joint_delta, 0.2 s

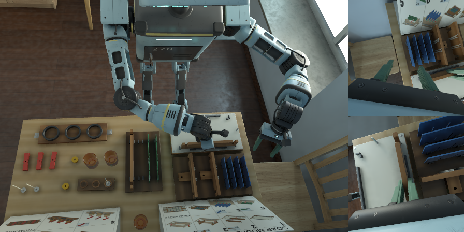R joints 92 -3 -75 69 -107 73 -24, 509 152 867, 0 42 -91, 100 0 0, 12. L joints 91 59 -59 97 -104 76 8, 592 346 962, 39 -18 -90, -43 -90 0, 66. Torso joints 423. Base. Camera 890 -170 1914, -44 14 -88, 10 99 11

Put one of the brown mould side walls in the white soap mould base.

R498497499494499497497488 L500500500499500500499500 B500500500
